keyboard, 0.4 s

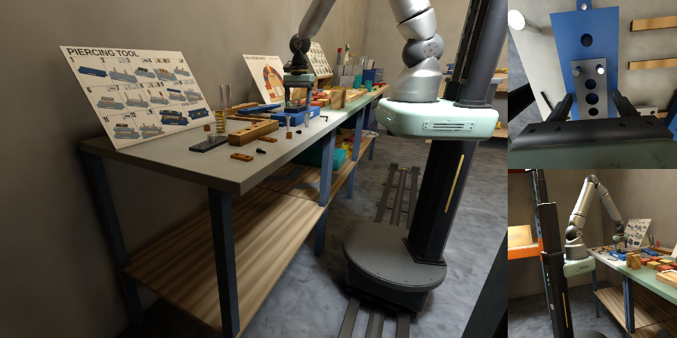R 171 149 1021, 0 100 0, -85 0 53, 76. Base. Camera 1020, -1 38 93, 100 3 0

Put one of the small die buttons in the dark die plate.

> a26 r48 s19
